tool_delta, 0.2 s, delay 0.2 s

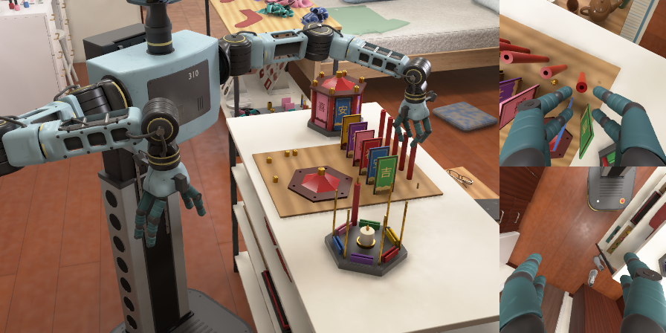R -166 665 903, 0 100 0, 68 0 74, 112, tips 19 -66 131, 19 66 131, -19 66 131, -19 -66 131. L 482 817 1519, 7 100 5, 57 0 -82, 28, tips 19 22 131, 19 -22 131, -19 -22 131, -19 22 131. Base. Camera 979, -1 51 86, 100 1 0

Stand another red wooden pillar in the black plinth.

R500500500500500500500 L499498526t500500500i500499500m500501500r500500500 B500500500
